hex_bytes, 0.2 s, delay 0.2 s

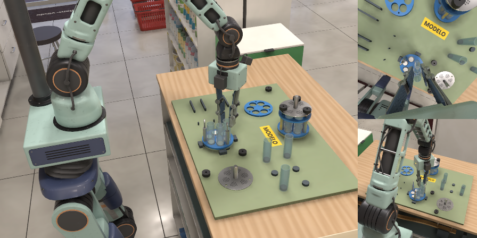R 99 720 1046, -1 100 0, 82 1 -57, 24. Base. Camera 832, -4 56 83, 100 7 0

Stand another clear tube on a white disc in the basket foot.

800800800800800800B82800800800
